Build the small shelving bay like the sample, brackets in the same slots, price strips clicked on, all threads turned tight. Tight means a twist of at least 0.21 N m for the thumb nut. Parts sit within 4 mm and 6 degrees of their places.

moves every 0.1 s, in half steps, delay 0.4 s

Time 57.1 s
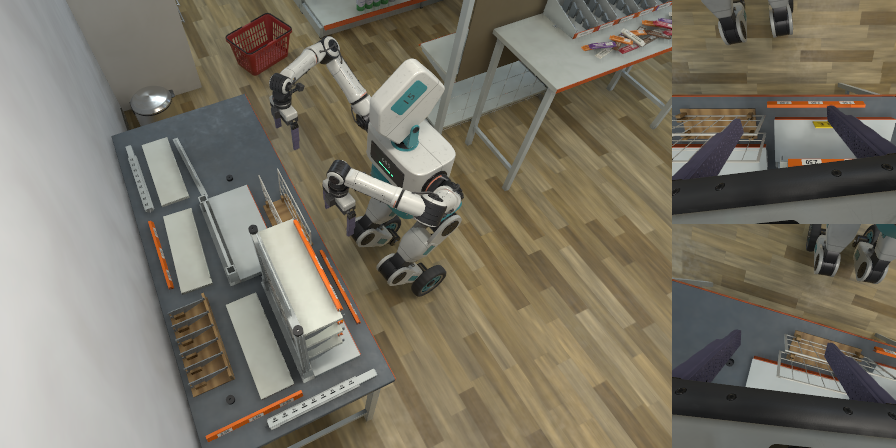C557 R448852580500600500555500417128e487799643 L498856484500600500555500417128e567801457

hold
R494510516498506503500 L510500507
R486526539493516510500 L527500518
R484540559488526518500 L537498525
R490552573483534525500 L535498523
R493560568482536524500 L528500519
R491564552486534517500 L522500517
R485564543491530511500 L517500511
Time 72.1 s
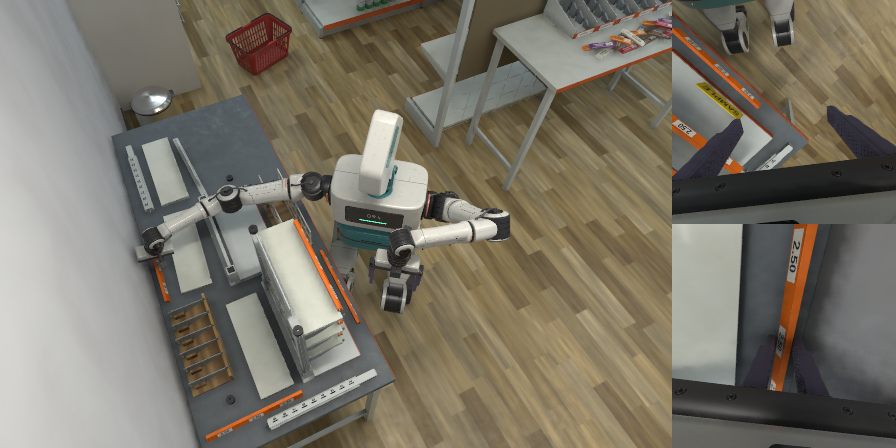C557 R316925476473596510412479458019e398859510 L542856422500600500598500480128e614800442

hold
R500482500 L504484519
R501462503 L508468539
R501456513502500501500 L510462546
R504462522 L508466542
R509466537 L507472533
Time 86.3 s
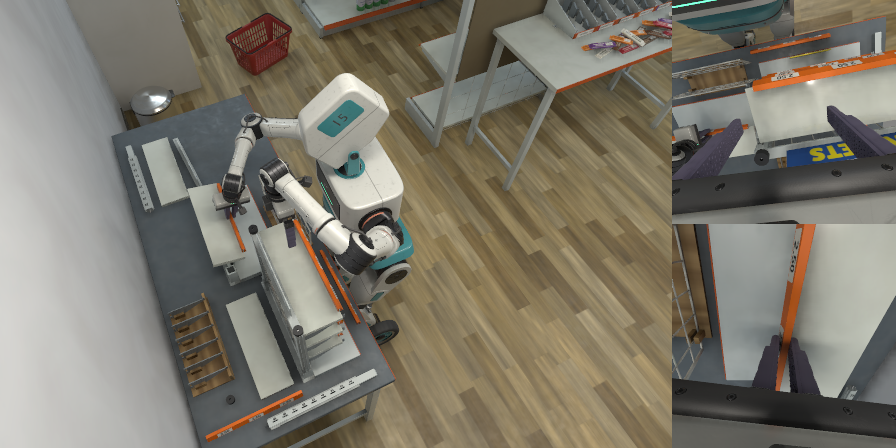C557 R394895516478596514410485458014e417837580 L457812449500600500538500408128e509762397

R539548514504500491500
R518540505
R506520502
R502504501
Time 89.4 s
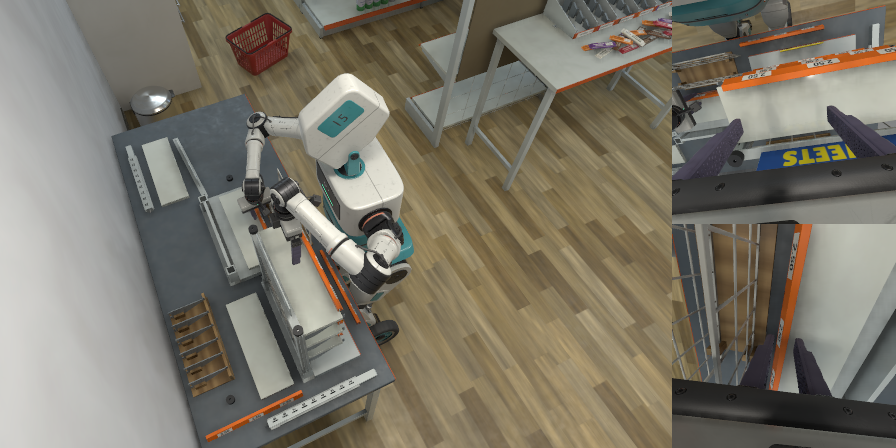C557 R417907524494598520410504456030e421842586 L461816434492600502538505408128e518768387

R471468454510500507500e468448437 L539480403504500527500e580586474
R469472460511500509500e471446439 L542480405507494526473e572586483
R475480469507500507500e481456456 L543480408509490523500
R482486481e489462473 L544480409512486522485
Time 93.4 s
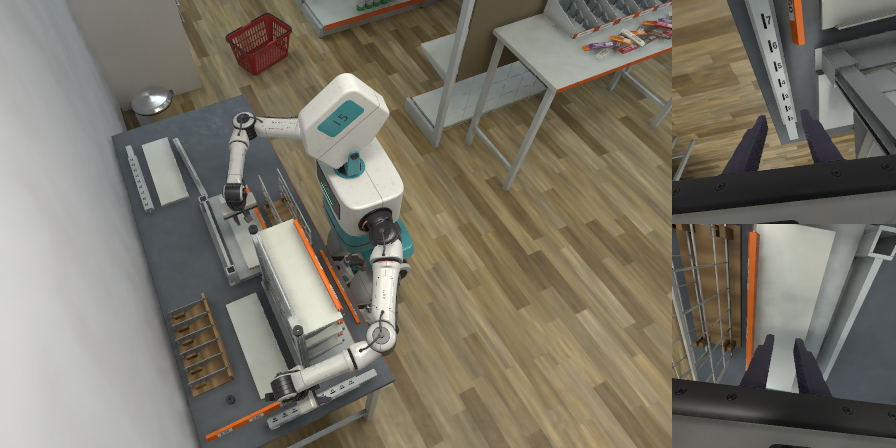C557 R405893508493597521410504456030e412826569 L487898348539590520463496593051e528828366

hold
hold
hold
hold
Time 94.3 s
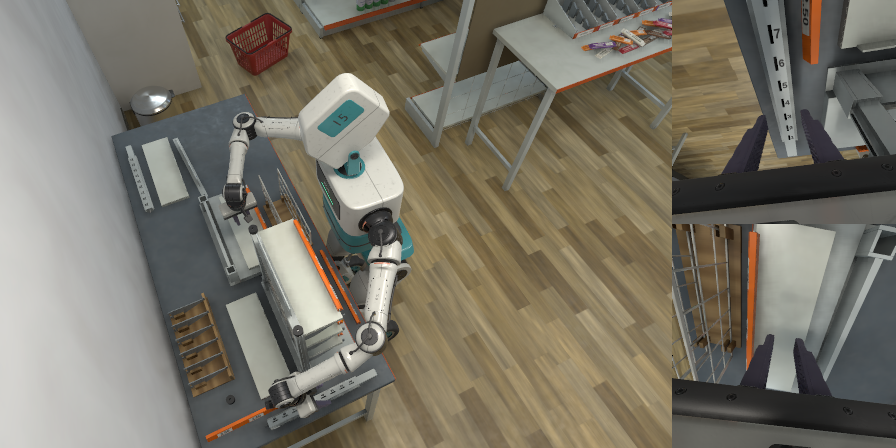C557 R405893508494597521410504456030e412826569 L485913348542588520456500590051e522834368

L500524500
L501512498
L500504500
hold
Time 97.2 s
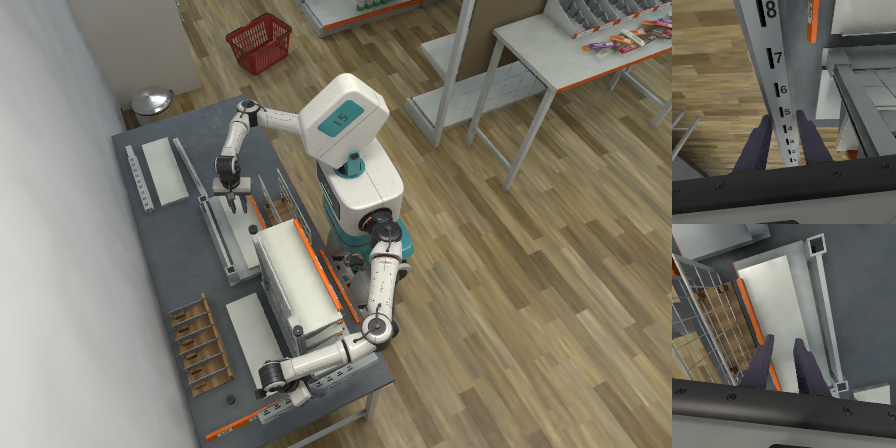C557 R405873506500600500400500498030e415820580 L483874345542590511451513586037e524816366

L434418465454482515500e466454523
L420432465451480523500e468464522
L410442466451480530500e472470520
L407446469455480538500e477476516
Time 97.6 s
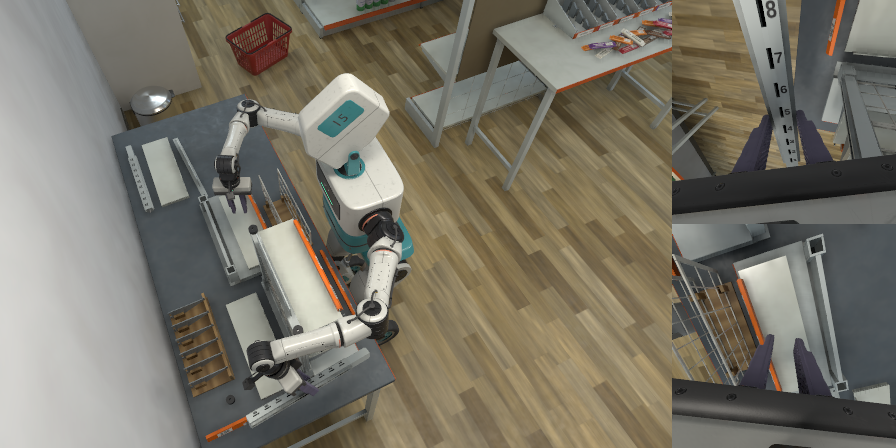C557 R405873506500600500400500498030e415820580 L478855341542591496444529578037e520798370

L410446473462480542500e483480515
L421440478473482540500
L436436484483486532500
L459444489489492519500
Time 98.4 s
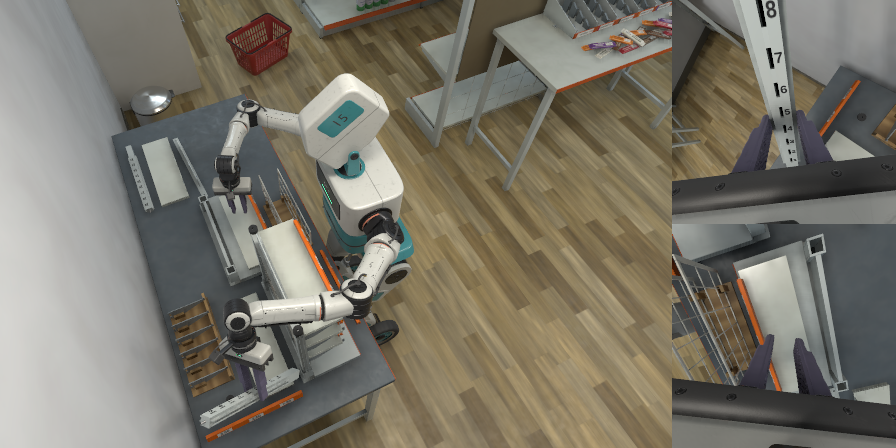C557 R405873506500600500400500498030e415820580 L443826328508587452410527534037e509786378

hold
hold
B498500494
B495500484
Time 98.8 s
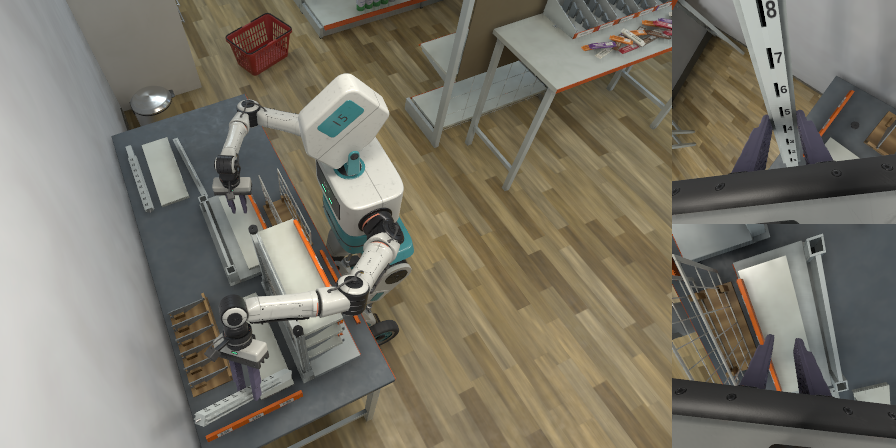C557 R405873506500600500400500498030e415820580 L441822327506587450409525533037e506784380

B491500473
R501500503 L497494505 B487500463
R501500503 B483501453
R502500504 L499496504497502501500 B480501444
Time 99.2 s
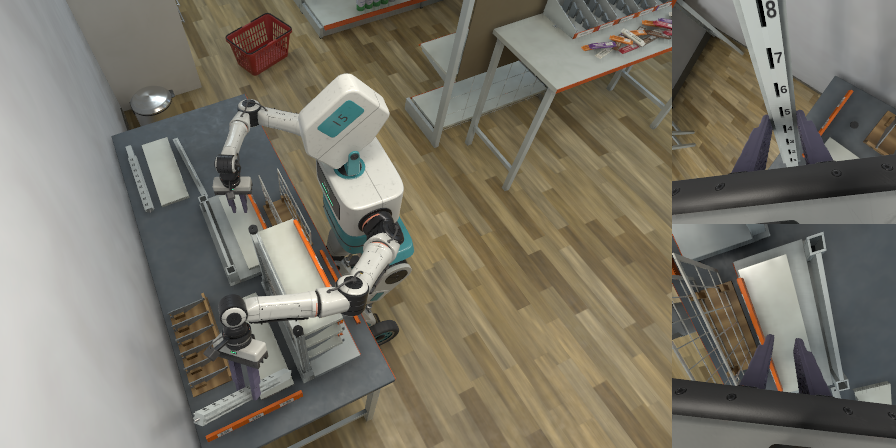C557 R406873508500600500400500500030e416820581 L439822328505587450409525534037e506784380

R502500504500502500500 B478501437
L502496501 B476502431
L499496502 B475502427
L499496502500500500500 B474502424
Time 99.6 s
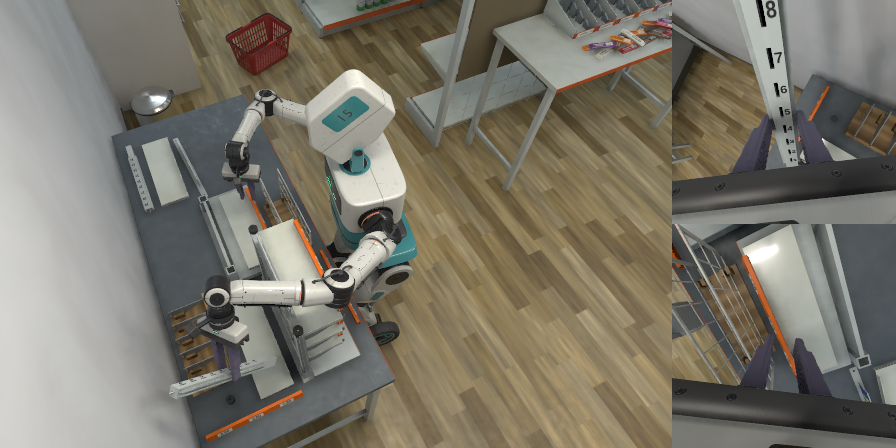C557 R413873525500600500401500512030e430820594 L423822342499587450414525545037e497784385

B474502423
B474502423
B474502425
B475501429
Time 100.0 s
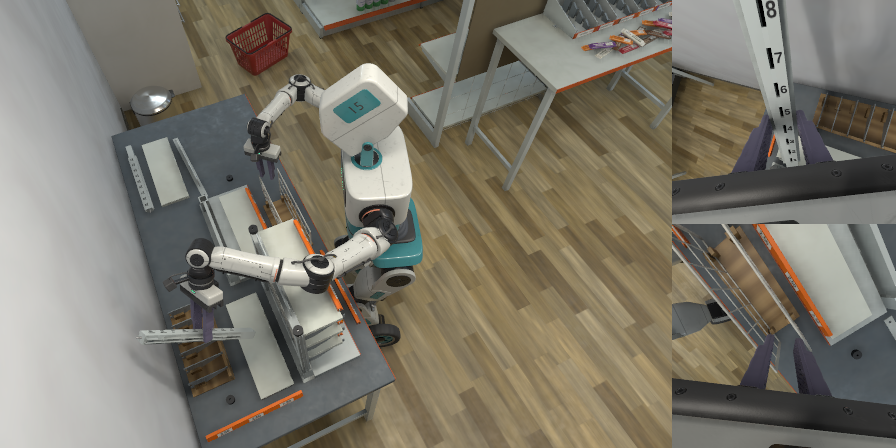C557 R431873551500600500406500534030e461820614 L401822370488586451426525563037e483784395

L503498499 B477501435
B480501442
B483501449
R498498499 L499498497 B486501458
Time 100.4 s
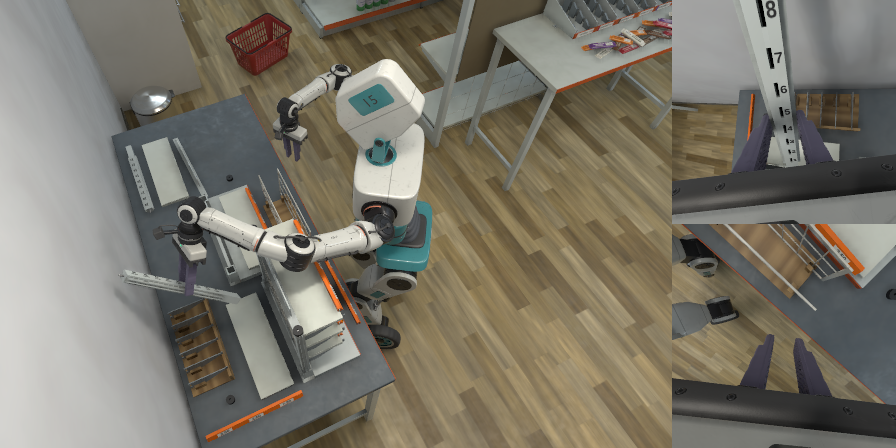C557 R455873574500600500416500555030e500820629 L384822406477586455443525578037e470784411

B489501468
L501498498 B493500479
L502498497 B497500490
R498502499 B499500493
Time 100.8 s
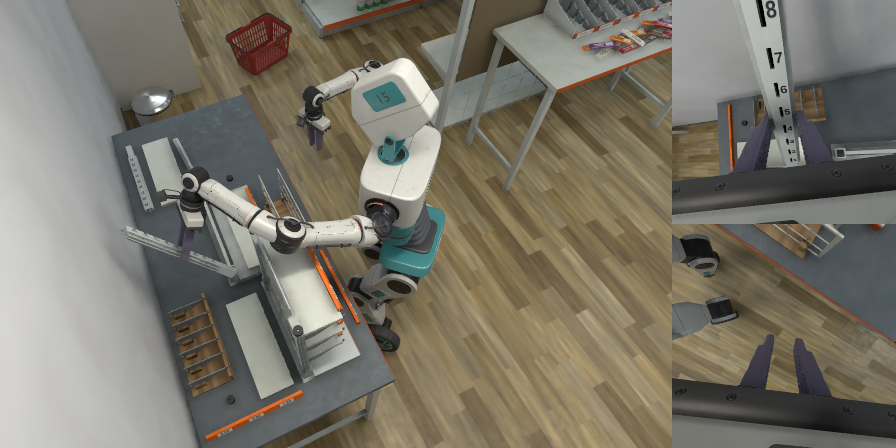C557 R477873588499600500427500568030e532820634 L378822434469586460457525587037e463784425

L499498497 B500500484
L501496503 B500500468
R502500504 B500500453
B500500442
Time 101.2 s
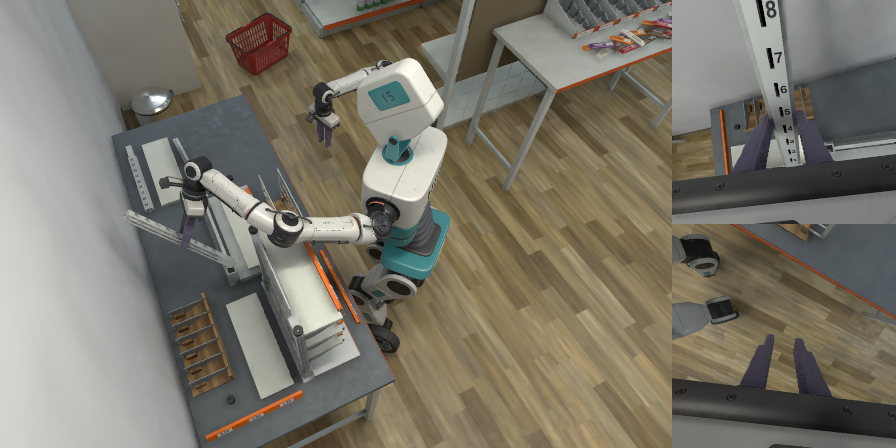C557 R484873591499600500431500572030e544820634 L377822442467586462462525589037e461784430

L501496503 B500500435
R503500499 L501498503 B500500431
B500500431
L502496501 B500500434
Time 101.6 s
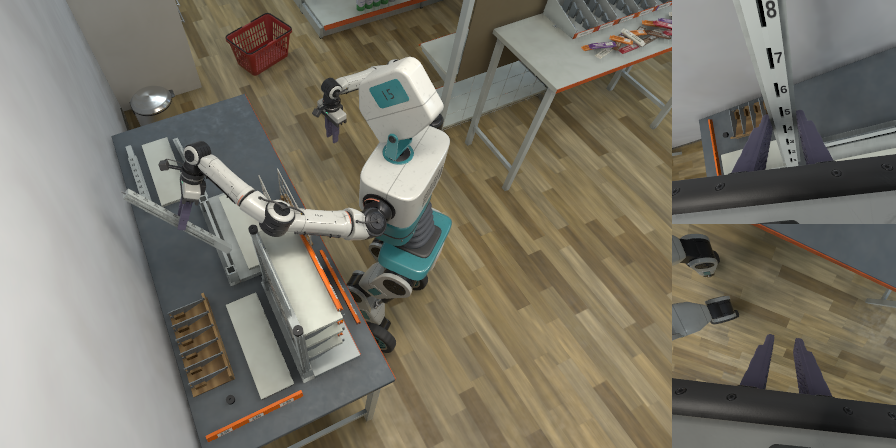C557 R494873599500600500439500580030e555820635 L371822463463586466473525593037e455784439

B500500440
B500500449
B500500462
R498498499 L501498496 B500500477
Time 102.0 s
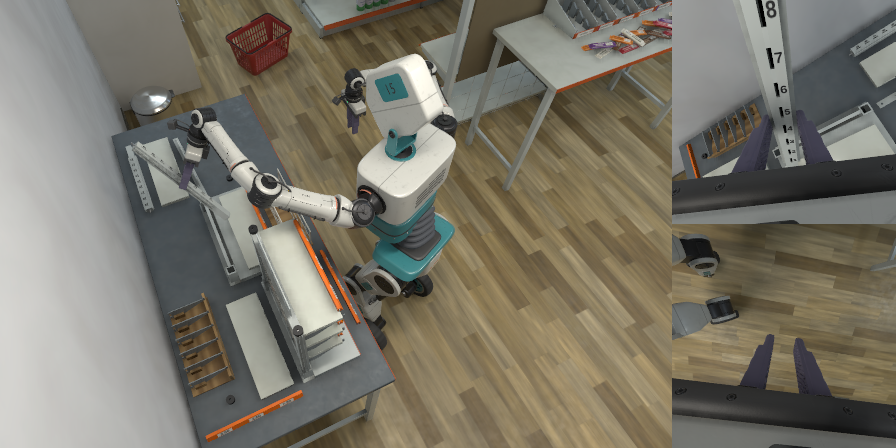C557 R516873611500600500457500590030e583820634 L367822504457586474492525596037e444784463

hold
L499498494
R498500499
R500500500500498500500
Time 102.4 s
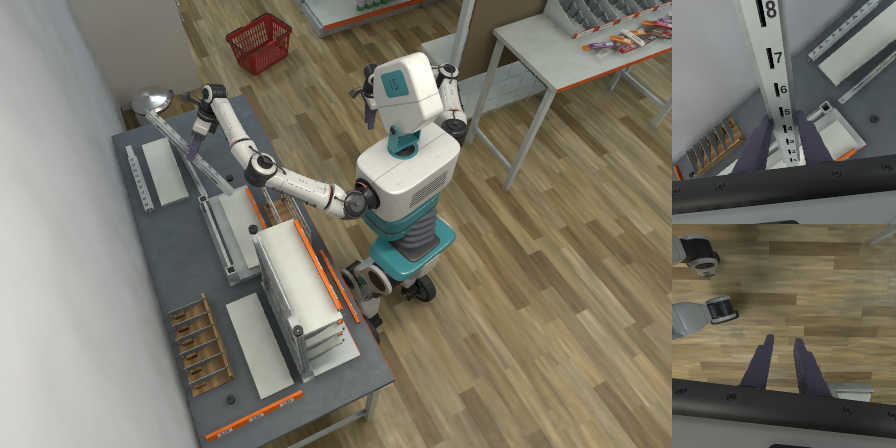C557 R531873617499600500471500596030e604820629 L369822532453586480506526596037e439784483

hold
R500500500500500500500
R500500500
hold
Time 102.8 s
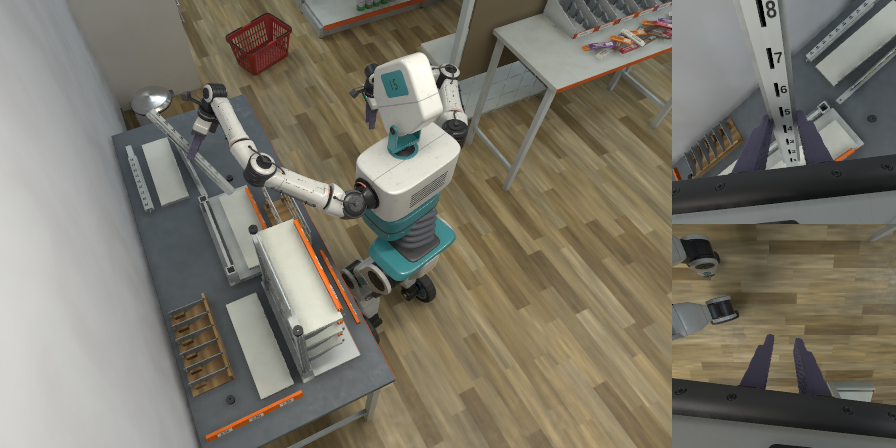C557 R531873617500600500471500596030e605820628 L369822532454586481507525597037e438784483

hold
L491522511501494510500
L477550520502484523500
L465570527504478534500
L463574530507474543500
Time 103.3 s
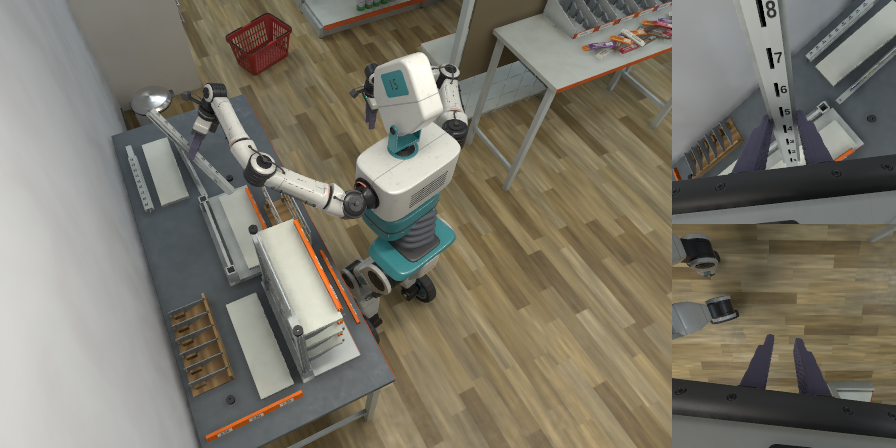C557 R532873617500600500470500596030e605820628 L369822532453586481507525597037e439784483

L464574531509472547500
L466572533509470547500
L470564530510472543500
L478554529509478537500e503556564
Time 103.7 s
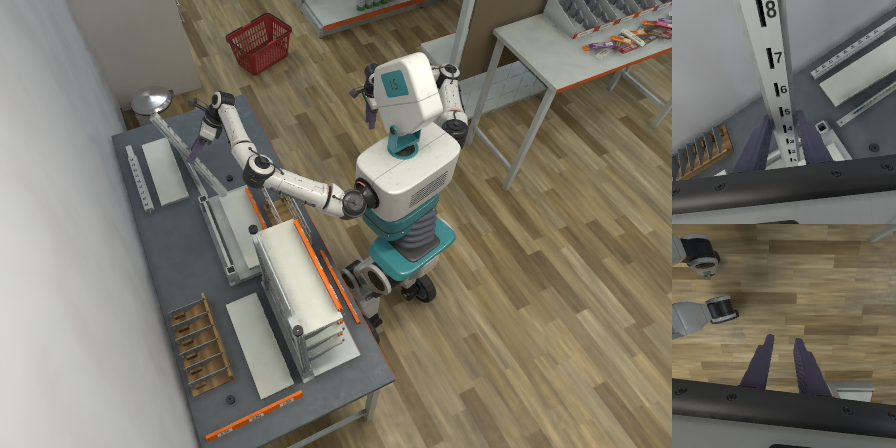C557 R532873617500600500470500596030e605820628 L363834537440576476489522597037e437788485

L488542518507484526500e503550545
L496532509504490515500
L499512502502494508500
L502500501
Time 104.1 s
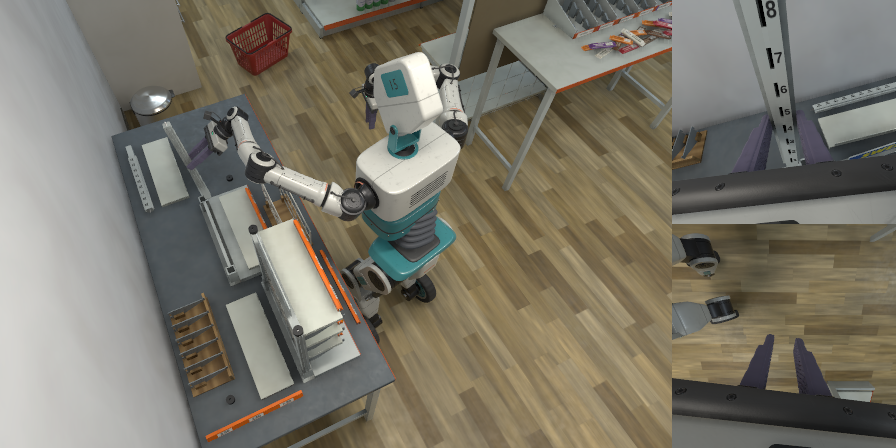C557 R532873617500600500470500596030e605820628 L356850544423554466463506593037e436798497

hold
hold
L501498498
hold
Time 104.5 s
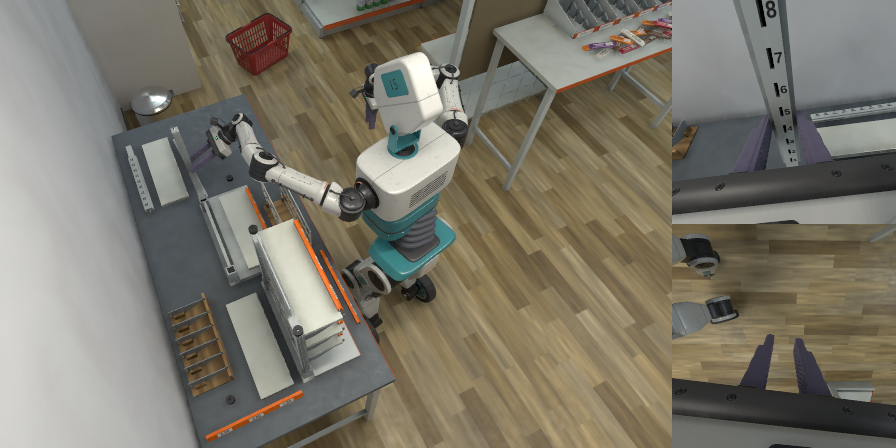C557 R532873617500600500470500596030e605820628 L355856546420547462457500590037e437806504

L500502500
L500510500500502500500
L502516501
L501520498
L501528498
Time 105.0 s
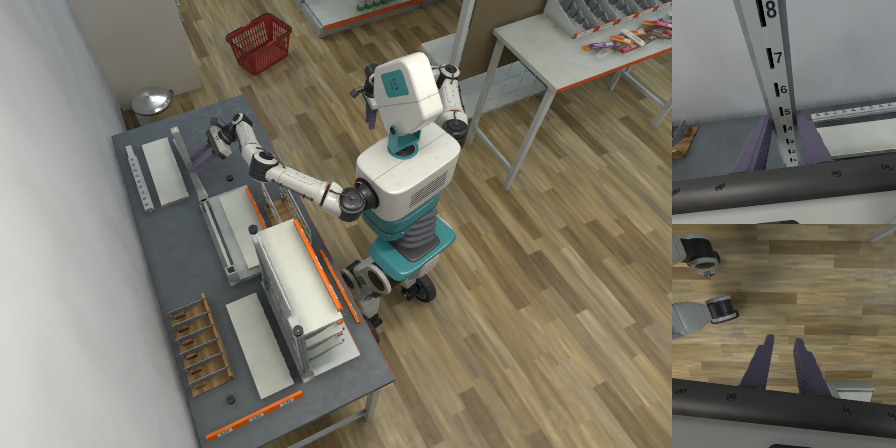C557 R532873617500600500470500596030e605820628 L355856546420547462457500590037e437806504

L501538498
L502546501
L502548501
L502540501
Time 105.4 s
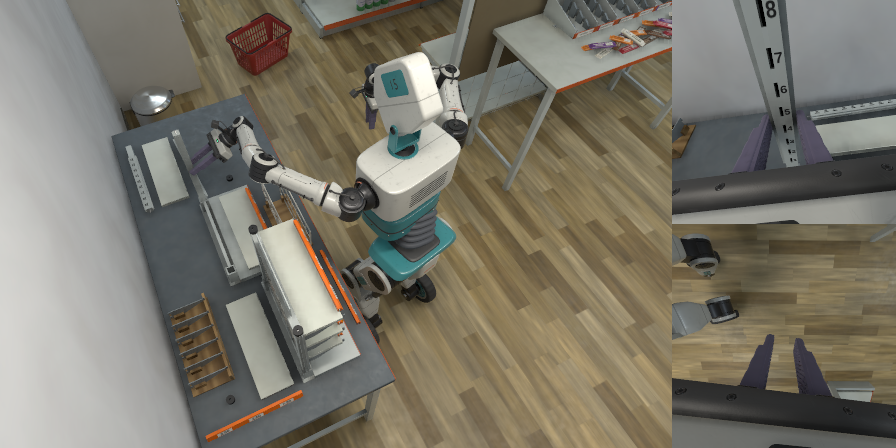C557 R532873617500600500470500596030e605820628 L355860546420547463458500591037e436807504

L500528500
L502518501
L503514499
L500510500
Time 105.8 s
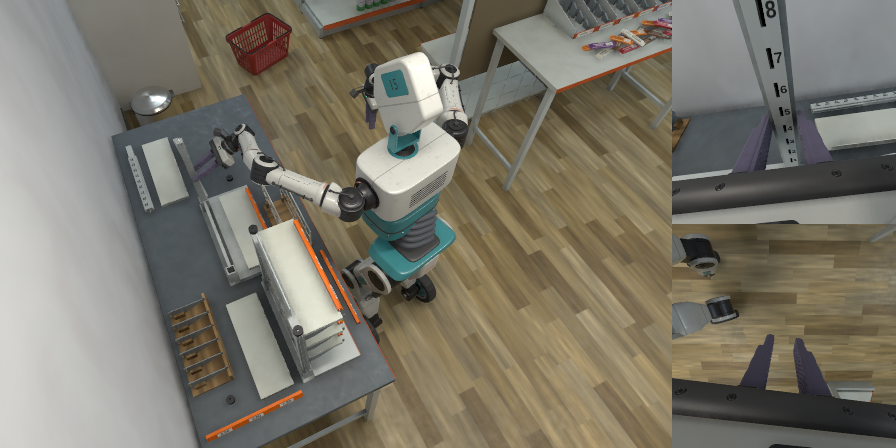C557 R532873617500600500470500596030e605820628 L355871546420547463457500591037e436813506

hold
hold
L500500500
hold
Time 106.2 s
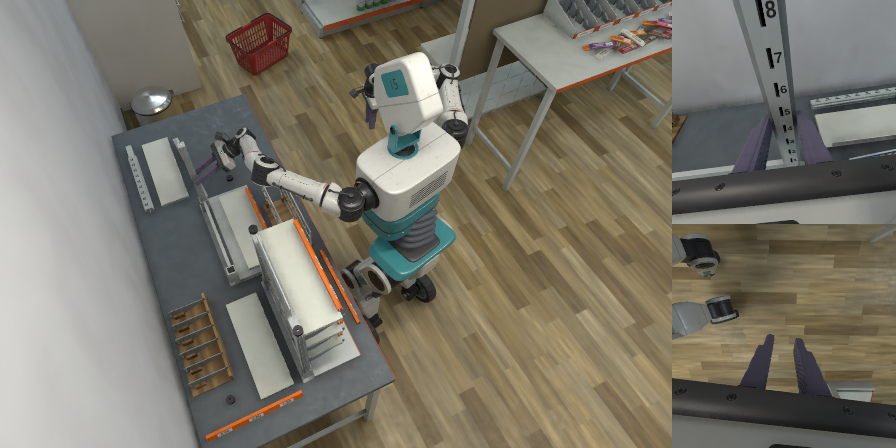C557 R532873617500600500470500596030e605820628 L355875546420547463458500591037e437816507

hold
hold
L500498500
hold
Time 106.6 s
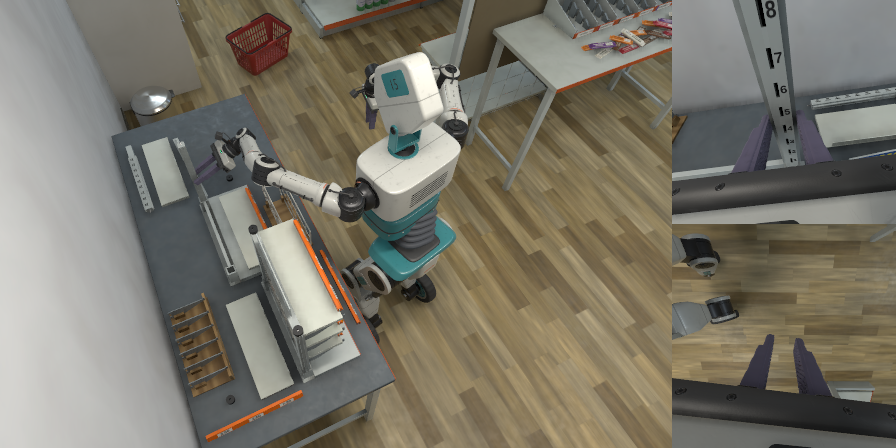C557 R532873617500600500470500596030e605820628 L355875546420547463458500591037e437816507

hold
hold
L500498500500500500517
L500500500
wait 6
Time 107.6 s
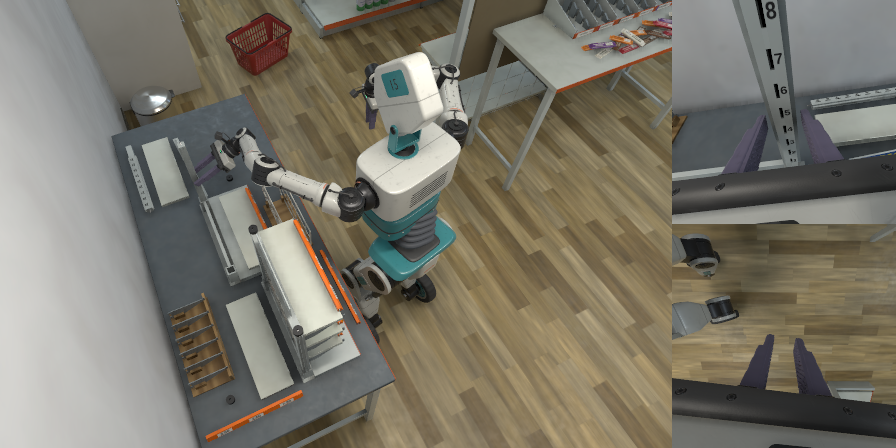C557 R532873617500600500470500596030e605820628 L355875546420547463458500591054e437816507

hold
hold
hold
hold
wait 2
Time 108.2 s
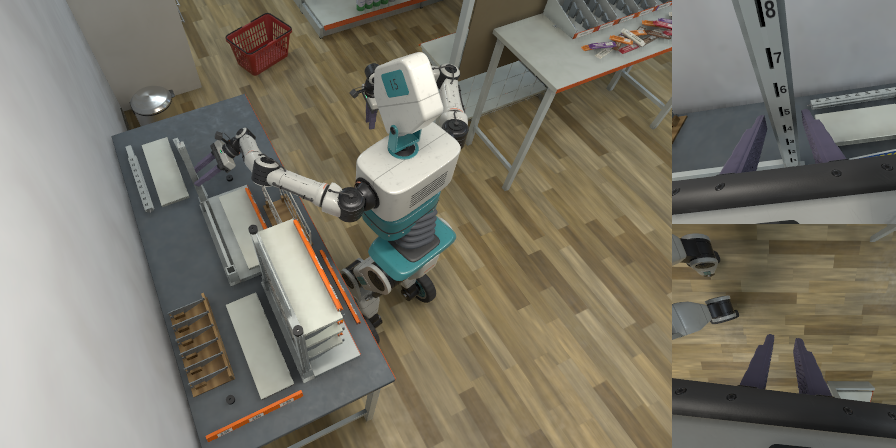C557 R532873617500600500470500596030e605820628 L355875546420547463458500591054e437816507

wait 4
R484502520501504503500 L520486509
R465504541502510504500 L539474517
R452506557504520508500 L548470522
R444506566507532514500 L546472521
R443506567509538518500 L537464520
R444504566510536521500 L526454515
R448504559508528517500 L513434509
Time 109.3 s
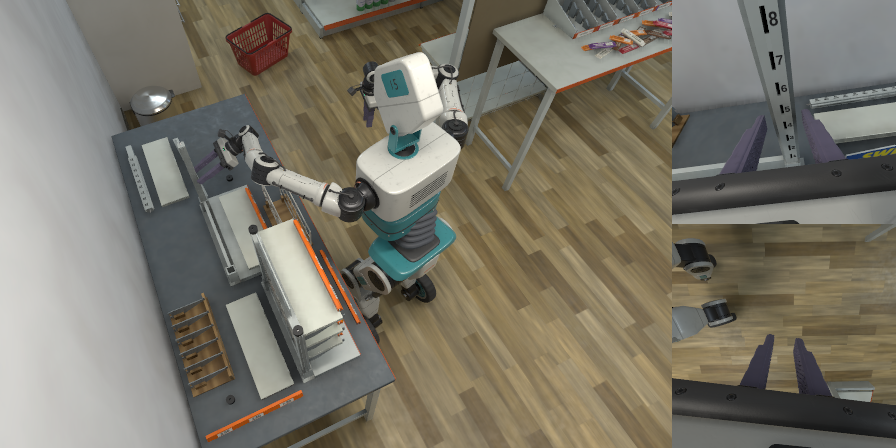C557 R528874621498600501474499597030e603820628 L359872548420547463458500591054e437813507

R457504550505520513500 L502414504
R468502536503512509500 L496406499
R479502524 L492402497
R488500514 L491402496
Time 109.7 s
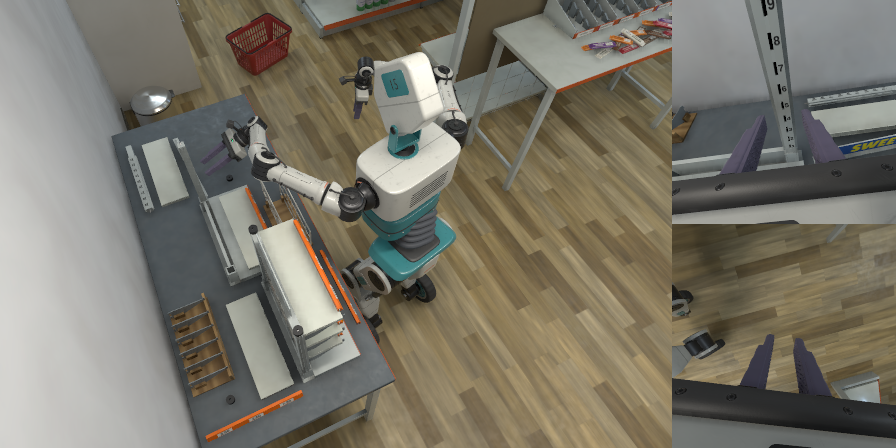C557 R516875635487599508500492600030e598821628 L367864552420547463458500591054e438809507

R497500505 L492402494
L493402496
L498402496
L499412497
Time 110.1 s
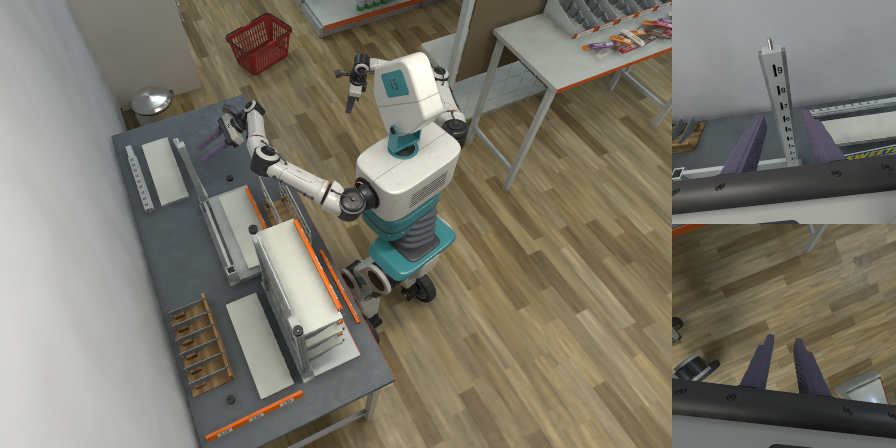C557 R509876644482598511510491599030e594822628 L367844552420547463458500591054e439800505

L499424497e519464508
L499442497
L500460500
L498482499
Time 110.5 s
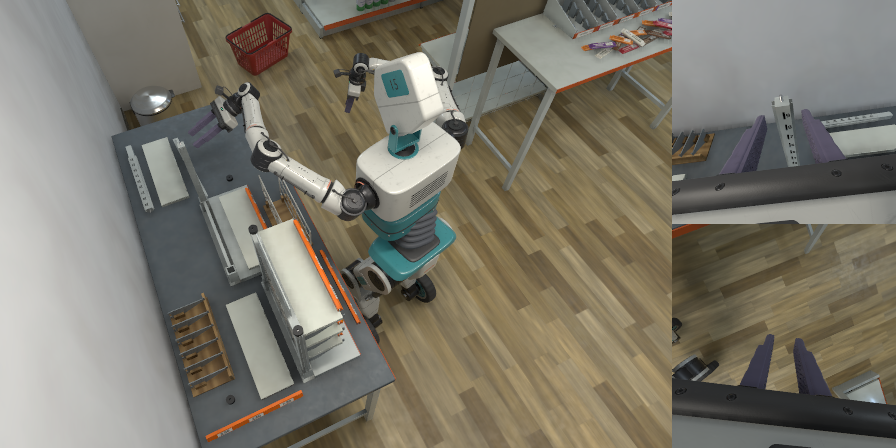C557 R508876645482598512510490599030e594822628 L366822551420547463458500591054e441791504

hold
hold
hold
L500500500 B500500502
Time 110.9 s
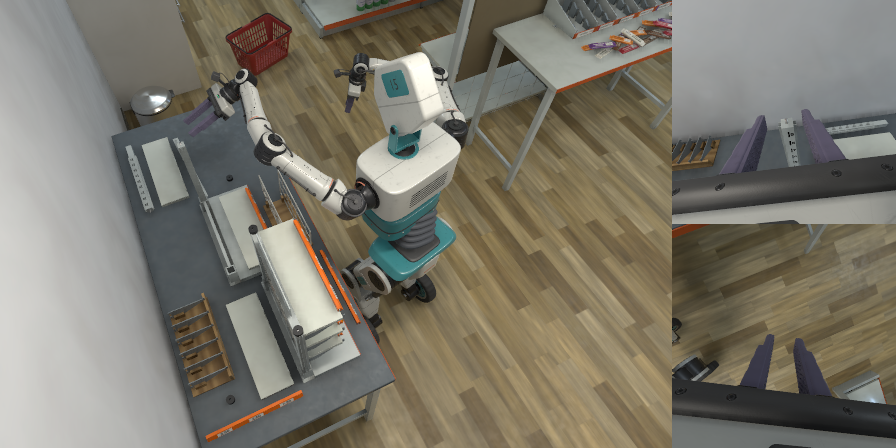C557 R508876645482598512510490599030e594822628 L366809551420547463458500591054e445785506

B501500506
B503500513
B504500520
B505500527
R498500499 L499500497 B506500534
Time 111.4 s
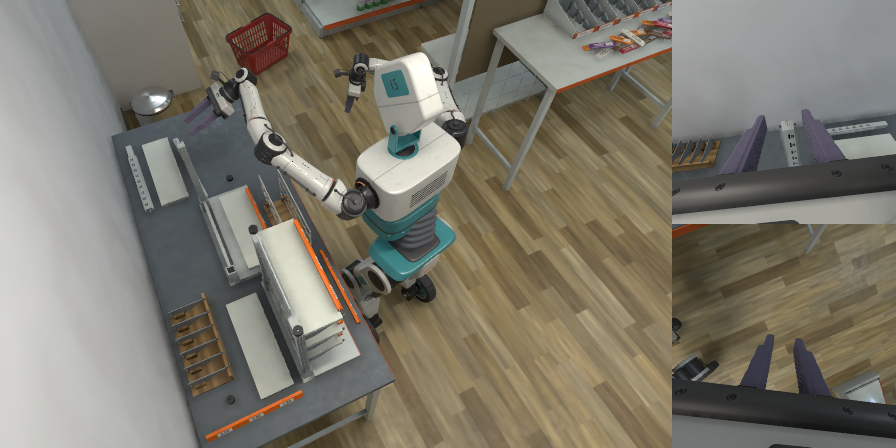C557 R508876645482598512510490599030e594822628 L366808551420547463458500591054e445785505

B508500541
R498500499 B509501546
R498500499 B510501552
B510501557
